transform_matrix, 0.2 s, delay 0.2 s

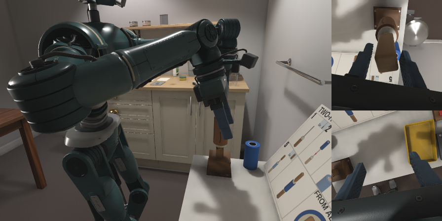R 455 -320 1092, 33 -7 -94, -22 -98 0, 72. L 484 -70 1101, -1 0 -100, 34 94 -1, 44. Base. Camera 365 -767 1291, -11 94 -34, 99 10 -4
right matrix: 0.920 -0.216 0.326 0.455 -0.204 -0.976 -0.069 -0.320 0.334 -0.003 -0.943 1.092; gripper: 0.072
left matrix: -0.942 0.335 -0.008 0.484 0.335 0.942 -0.003 -0.070 0.007 -0.005 -1.000 1.101; gripper: 0.044
base: 0.000 0.000 0.000

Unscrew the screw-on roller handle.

right matrix: 0.920 -0.216 0.326 0.455 -0.204 -0.976 -0.070 -0.320 0.334 -0.003 -0.943 1.092
left matrix: -0.295 0.955 -0.007 0.484 0.955 0.295 0.002 -0.070 0.004 -0.006 -1.000 1.100
